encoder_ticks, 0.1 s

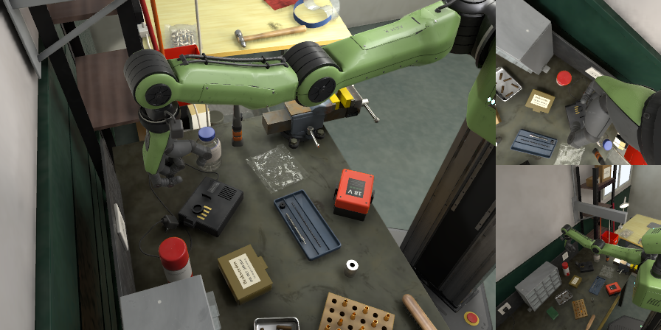R joints 81 12 31 -114 9, 637 -270 1068, -59 19 -78, 72 -30 -62, 27, tips 16 18 106, 16 76 107, 6 44 75, -10 40 67. Torso joints 689. Camera 852 206 1678, -38 -54 -75, -81 58 0
2965,2181,2403,752,2150,27,16,18,106,16,76,107,6,44,75,-10,40,67,689

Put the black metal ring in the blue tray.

2846,2203,2545,762,2169,27,16,18,106,16,76,107,6,44,74,-10,40,66,689
